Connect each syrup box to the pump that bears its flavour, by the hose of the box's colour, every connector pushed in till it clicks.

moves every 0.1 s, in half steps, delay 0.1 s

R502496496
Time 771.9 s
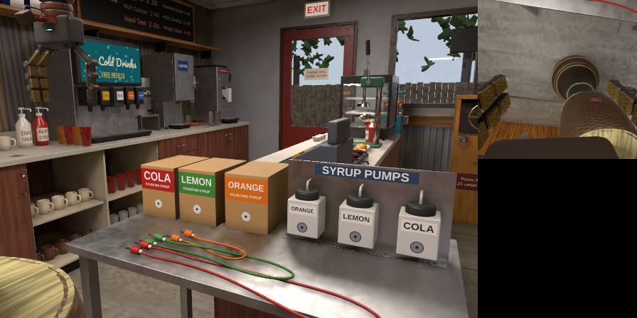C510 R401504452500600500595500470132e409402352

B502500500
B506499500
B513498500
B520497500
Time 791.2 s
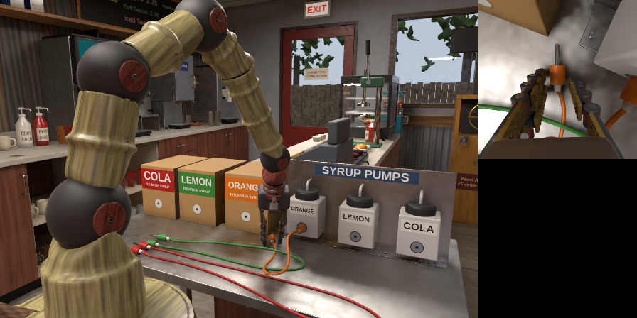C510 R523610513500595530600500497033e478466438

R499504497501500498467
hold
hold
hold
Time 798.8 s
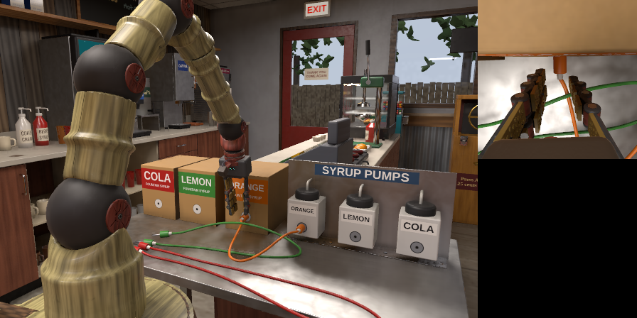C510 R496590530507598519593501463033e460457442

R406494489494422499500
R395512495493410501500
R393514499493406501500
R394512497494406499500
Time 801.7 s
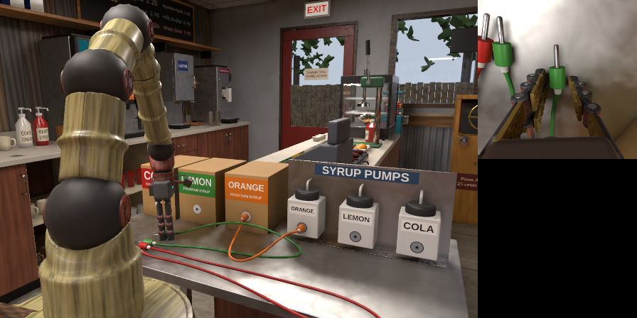C510 R438611528504600499502500600033e436466456

hold
Re496500518
hold
hold
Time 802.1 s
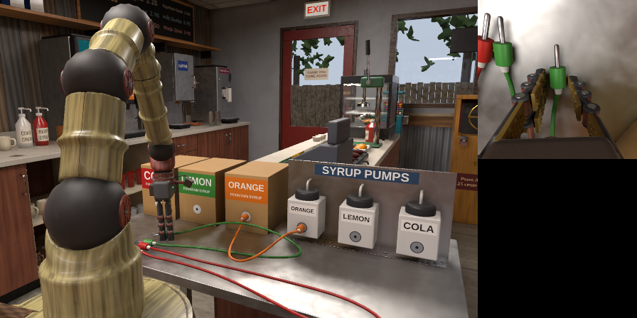C510 R438611528503600499502500600030e436465456

hold
hold
hold
hold
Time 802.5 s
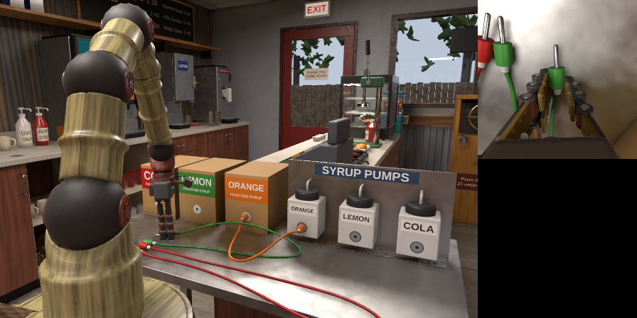C510 R438611528503600500502500600020e436465457

hold
hold
hold
hold
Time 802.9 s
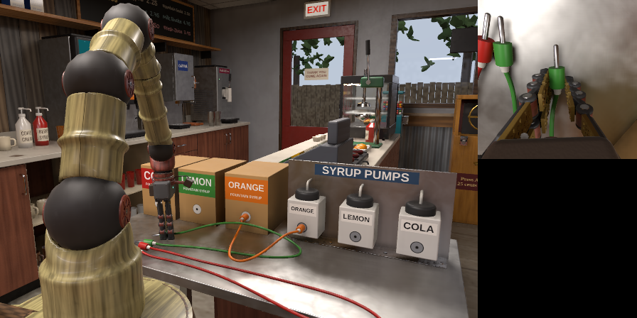C510 R438611528503600500502500600019e436465457

hold
R501476498
R503450497501502498500
R511416490500510500500
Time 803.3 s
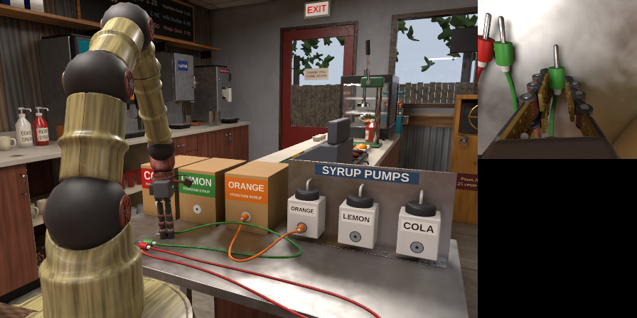C510 R438609528504600500502500600019e436465456

R523400477499518502500
R535392470501526503500
R543394462499530502500
R546394461499532502500
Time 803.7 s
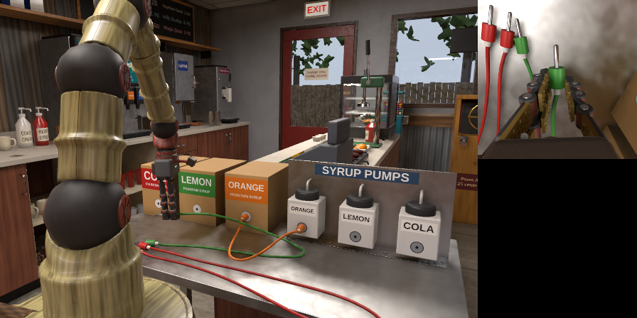C510 R443591524503600501515499599019e438455444

R548394460499532502500
R554400456499532502500
R565408452499532502500
R578424447499530502500
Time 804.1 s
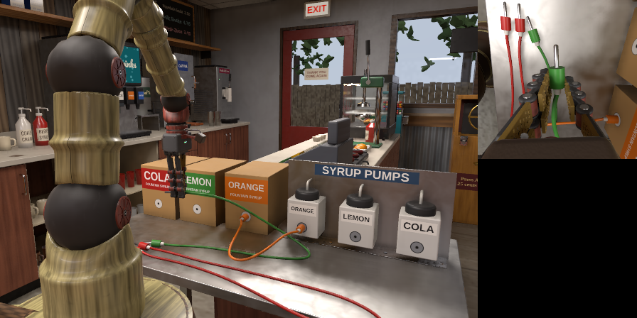C510 R453571516501600500536499593019e441447428

R588438445499528502500
R598460443499522502500
R602478443499518502500
R607492442499516502500
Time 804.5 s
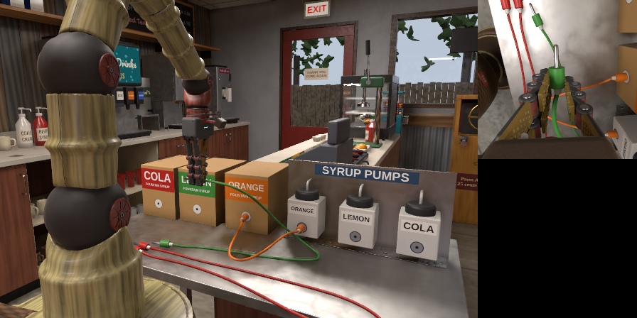C510 R470560505499600501551500586019e444442416

R607496441500514500500
R607498441500514500500
R607498441500514500500
R607498441500514500500
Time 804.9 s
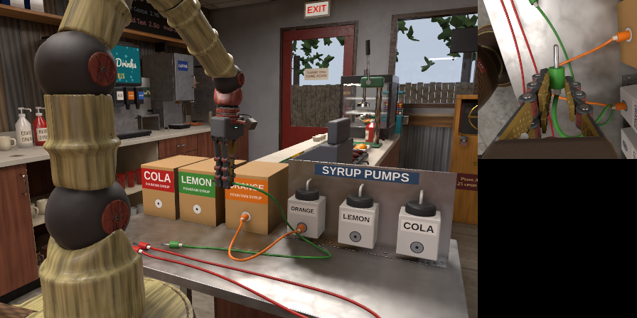C510 R491560494497600502560500580019e448441411

R607500442500512500500
R607498442500512500500
R607500442500514500500
R608502445501516498500
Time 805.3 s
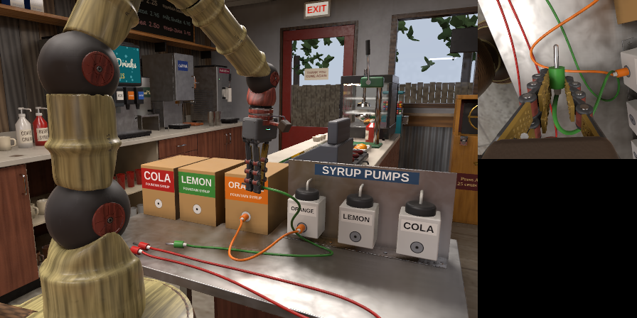C510 R512560482496600503566501575019e454442410

R607508447501520498500
R608518454501532498500
R606532464500544500500
R603550476500558500500
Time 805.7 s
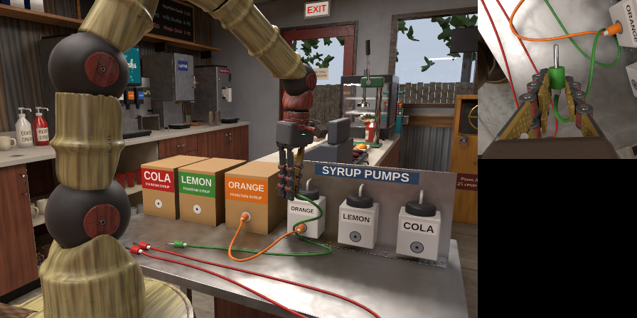C510 R531562474495600505576500565019e463444410

R596564486501570498500
R587576497501580498500
R582580503502584496500
R577584508502586496500
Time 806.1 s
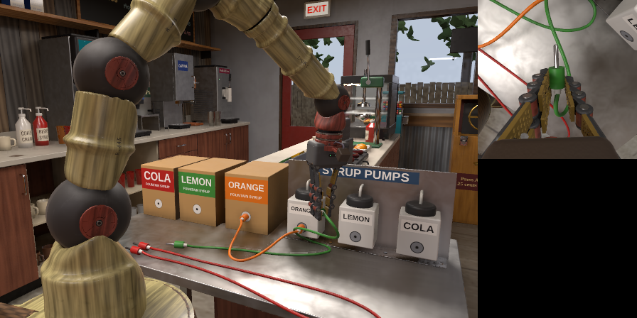C510 R553576471497600507598502518019e478451416

R575584509503586497500
R565578511503576497500
R555570514502562496500
R538558519502538496500
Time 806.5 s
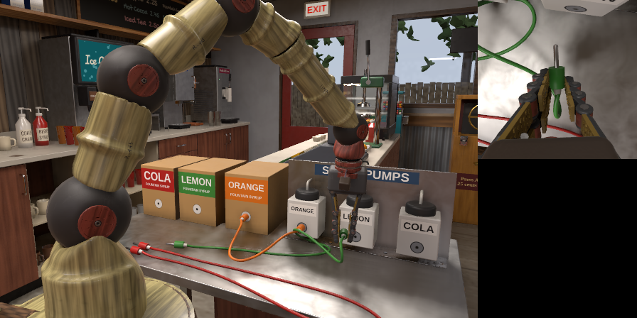C510 R567593473502600509594501465019e492461422

R522548525501516498500
R512528527
R513510525
R508498517
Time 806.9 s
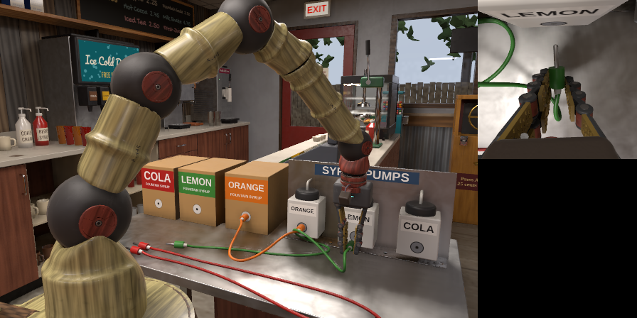C510 R572602477503600508589501454019e499468427

hold
hold
hold
hold
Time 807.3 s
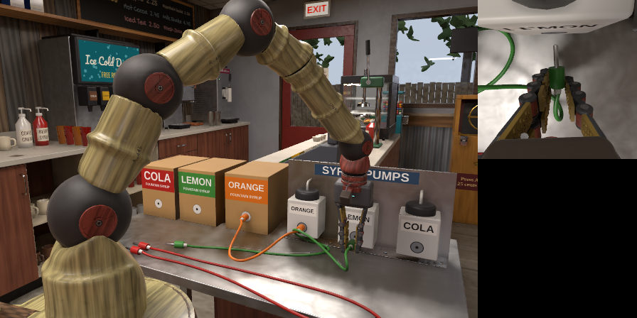C510 R573601479503600508589501454019e500469428

hold
R496498500
hold
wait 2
R499494502498502499500
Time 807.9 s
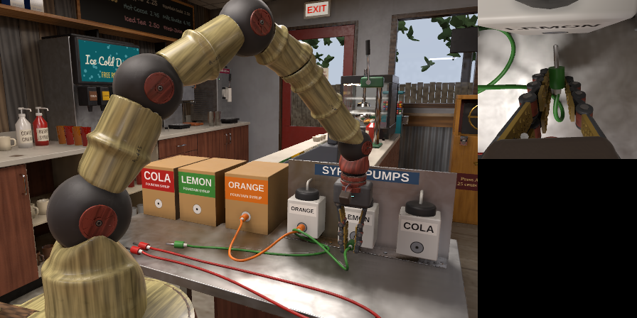C510 R573602479503600508589501454019e500469428

R501492507
R502492510
R504492511
R505494513
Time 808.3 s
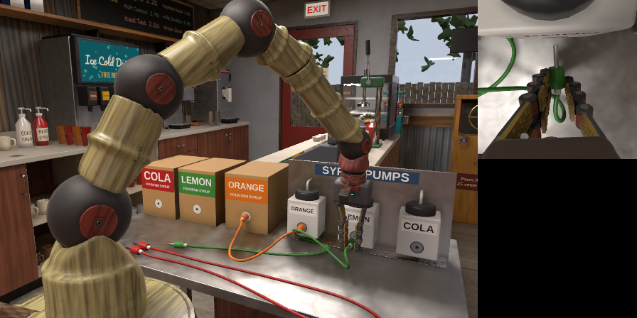C510 R574601481504600507589500453019e500470429

R505494513
R505496513
R506496516
R513494525
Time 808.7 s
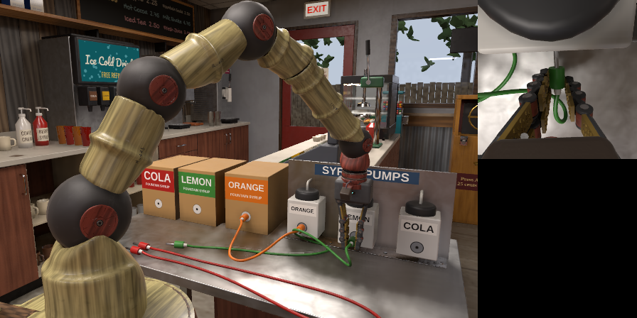C510 R575601483503600507588500453019e501471430

R517492531502502496500
R523488541505502494500
R528486550506502492500
R529486548508502492500
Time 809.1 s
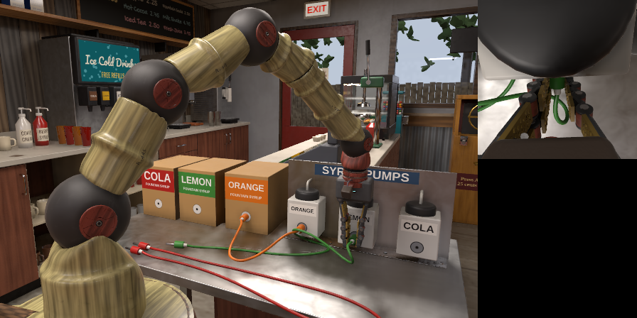C510 R577601487504600507588500453019e502474433

hold
R513488519506502496500
R507490510503502497500
R505492509
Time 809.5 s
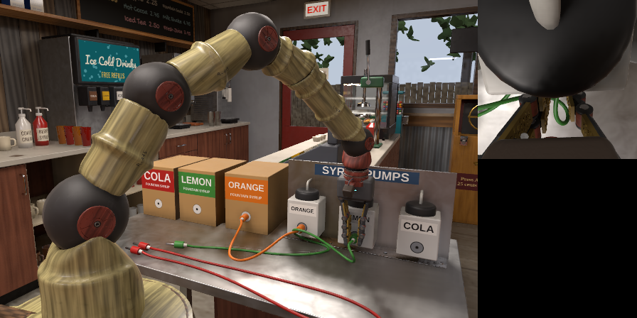C510 R578601489504600507589500454019e504476435

hold
hold
R502492505503502499500
R499494502500500500513
R500494500
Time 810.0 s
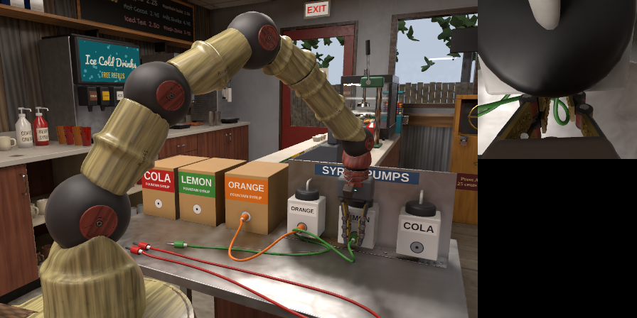C510 R578601489503600507589500454019e503475434

hold
hold
hold
hold
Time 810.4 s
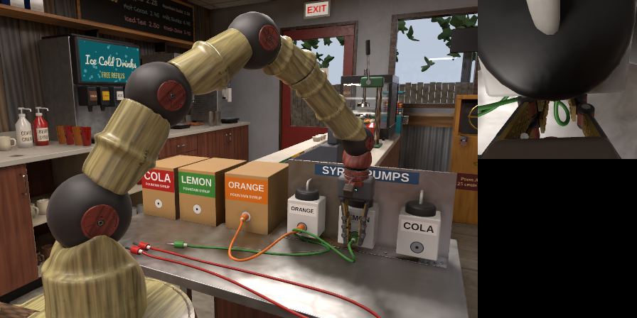C510 R578601490503600506589500454024e503475434

hold
hold
hold
hold
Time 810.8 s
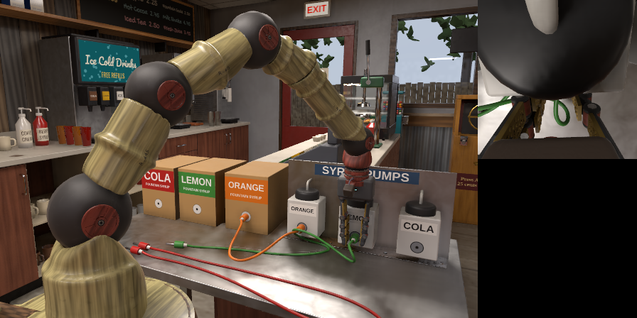C510 R579601489503600507589500454032e503475434

hold
hold
R497496497
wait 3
R491474490
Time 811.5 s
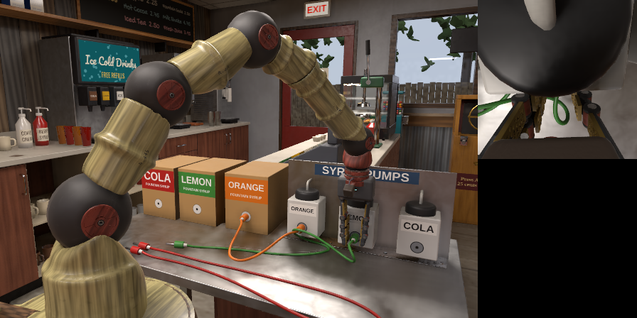C510 R579601489503600507589500454032e503475434

R485452480
R467432476501492498500
R444436479503482499500
R415458495503468499500
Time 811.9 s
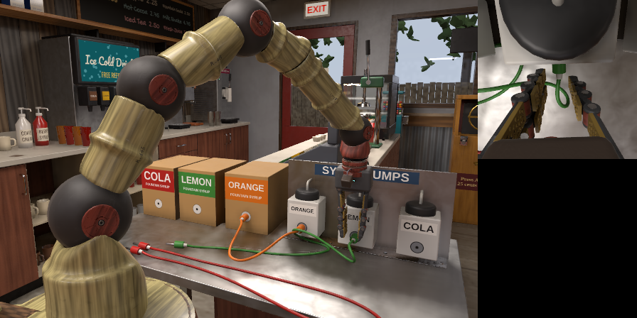C510 R574592486504600507590500457032e499469430

R396484508503456499500
R384502519502448501500
R385502523504446502500
R384502521505446502500
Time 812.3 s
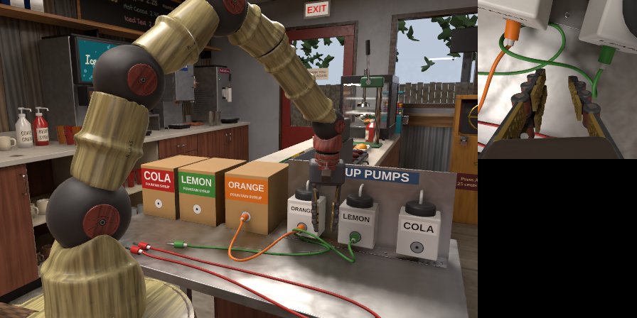C510 R554589488502599510599499485032e487460427

R384500521506446501500
R384502521505446502500
R383502522505446502500
R384504521505446502500
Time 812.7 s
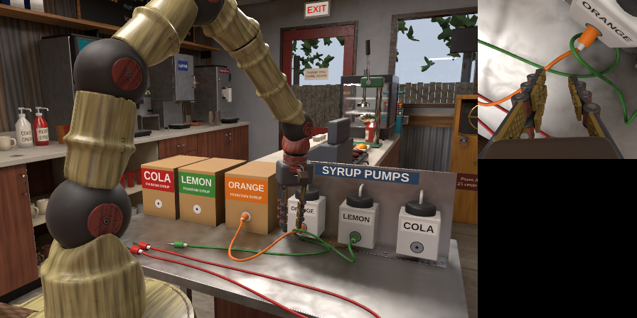C510 R534590492498599513598499518032e476455426

R384502521505446502500
R384500521503446503500
R384502521502448505500
R384502521504448506500
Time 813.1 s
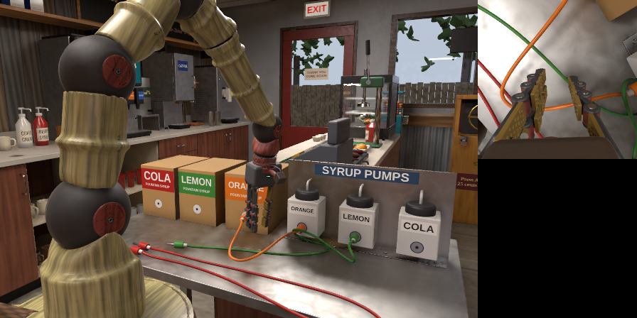C510 R508591497491599514582499557032e467453426

R384504521504446506500
R384502521504446506500
R384502521504446506500
R385502521504446506500
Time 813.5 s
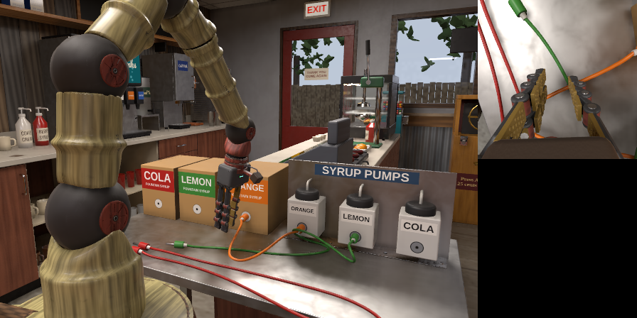C510 R485592501484598511557500582032e460452427

R385502521503446508500
R390502521501450507500
R400504517501454507500
R424518512502464505500
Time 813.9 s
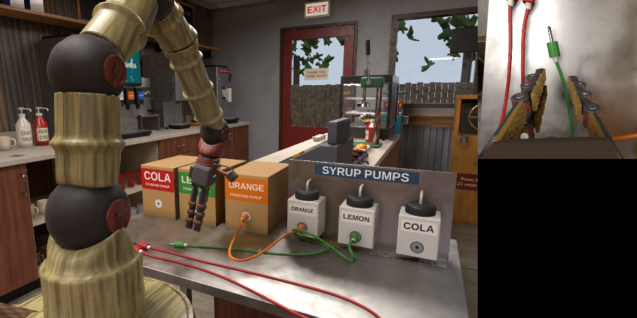C510 R463593506478597505524500597032e453453431

R451532507502476505500
R477536503
R496530500
R501516498500500500500
